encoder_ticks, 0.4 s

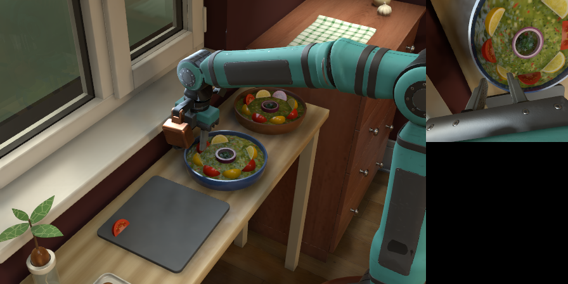R joints -6 -1 111 0 66 -95, 636 58 87, 6 1 -100, -98 -18 -7, 38. Camera -127 819 885, 54 -59 -60, -73 -68 0
1983,2031,3314,2051,2802,968,38

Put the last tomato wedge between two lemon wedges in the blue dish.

1856,2004,3343,2040,2775,1099,38
